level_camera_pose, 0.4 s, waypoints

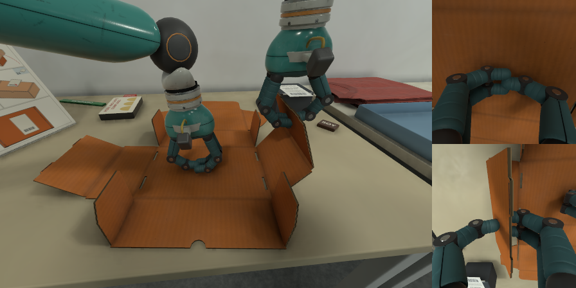R 128 150 279, 9 100 0, -100 9 0, 0, tips 0 -14 128, 12 3 130, -12 3 131. L -36 262 277, 11 99 -5, -99 11 1, 0, tips 0 5 124, 12 1 127, -12 0 126. Base. Head 0 35. Camera 260, 0 57 82, 100 0 0
R532538320509600500400509500000t500500500i500500500m500500500 L491565319511599495401511501000t500500500i500500500m500500500 B500500500 E500500

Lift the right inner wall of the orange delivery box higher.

R523535320514599500401514501000t500509495i500493495m500492494 L491569319513599494401513501000t500491496i500506497m500507498
